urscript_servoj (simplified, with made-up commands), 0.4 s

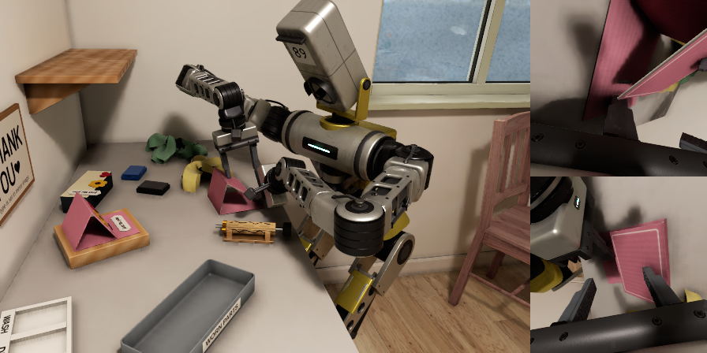R joints 127 55 -99 136 -50 89 8, 236 -163 96, -18 7 -98, 93 -33 -19, 69. L joints 87 18 -94 132 -111 42 -71, 207 -130 16, -14 -74 -66, -16 -64 75, 0. Torso joints 227. Base. Camera 880 633 523, -62 -67 -40, -75 67 4
right: servoj([2.2113, 0.9677, -1.7252, 2.3709, -0.8648, 1.5473, 0.1436])
right: rq_move(94)
left: servoj([1.5202, 0.3059, -1.6364, 2.3045, -1.9292, 0.7279, -1.2449])
left: rq_move(255)
set_torso([0.227])
set_base([0.000, 0.000, 0.0000])

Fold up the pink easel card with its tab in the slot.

right: servoj([2.2056, 0.9707, -1.7285, 2.3852, -0.8711, 1.5377, 0.1519])
left: servoj([1.5190, 0.3036, -1.6393, 2.3031, -1.9314, 0.7294, -1.2453])
